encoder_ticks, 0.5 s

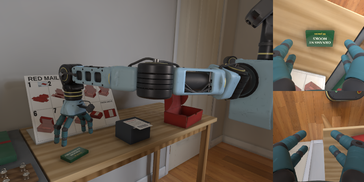R joints 94 87 -80 133 100 -99 -44, 340 -311 141, 0 0 -100, 0 100 0, 48, tips 19 -32 131, 19 32 131, -19 31 131, -19 -32 131. L joints 109 84 -111 67 93 -89 -85, 410 620 80, 0 -1 -100, -38 93 -1, 104, tips 19 60 131, 19 -60 131, -19 -60 131, -19 61 131. Torso joints 569. Base. Camera -216 830 361, 78 -60 -18, -60 -80 4
3113,3041,1137,3556,3180,916,1549,48,19,-32,131,19,32,131,-19,31,131,-19,-32,131,3286,3000,787,2809,3109,1035,1080,104,19,60,131,19,-60,131,-19,-60,131,-19,61,131,569,0,0,2048

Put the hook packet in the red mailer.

3106,3041,1144,3556,3180,915,1549,48,19,-31,131,19,32,131,-19,32,131,-19,-33,131,3250,2999,755,2804,3126,1104,1075,104,19,60,131,19,-60,131,-19,-59,131,-19,60,131,569,0,0,2048
